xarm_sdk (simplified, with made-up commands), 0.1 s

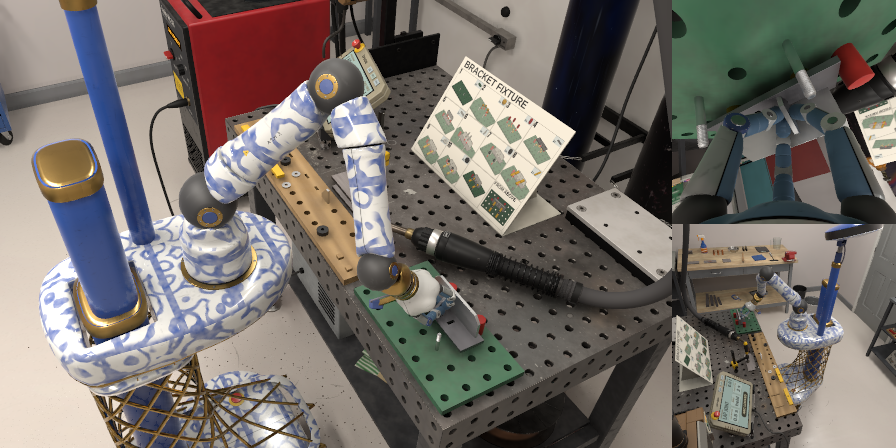R 432 -290 64, 66 1 -75, 64 52 57, 4, tips 0 -8 146, 12 8 148, -7 3 146. Base. Camera -161 -922 1031, 36 66 -66, 88 -47 0
arm.set_servo_cartesian([431.8, -290.0, 64.0, 142.8, 19.5, 114.7])
arm.set_gripper_position(26)
arm.move_thumb(0.0, -8.2, 145.8)
arm.move_index(11.8, 8.3, 147.6)
arm.move_middle(-7.3, 3.0, 145.8)
base.move(0.0, 0.0, 0.0)

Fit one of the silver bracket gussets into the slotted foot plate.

arm.set_servo_cartesian([421.6, -290.1, 76.0, 142.9, 19.5, 114.7])
arm.set_gripper_position(36)
arm.move_thumb(0.0, -10.1, 145.2)
arm.move_index(12.1, 7.6, 147.2)
arm.move_middle(-8.2, 3.9, 145.3)
